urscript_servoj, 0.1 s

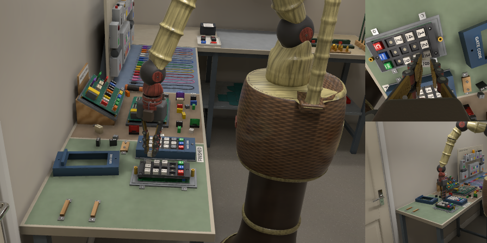R joints -30 28 36 93 -2 23 -51, 495 264 92, 1 -1 -100, 99 -13 1, 17. Torso joints 383. Base. Camera 284 1449 797, 8 -89 -44, -99 -11 5
servoj([-0.5216, 0.4866, 0.6233, 1.6188, -0.0267, 0.4038, -0.8941])
rq_move(222)
set_torso([0.383])
set_base([0.000, 0.000, 0.0000])

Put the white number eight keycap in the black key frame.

servoj([-0.5905, 0.4588, 0.6428, 1.6598, -0.0097, 0.3760, -1.0036])
rq_move(240)
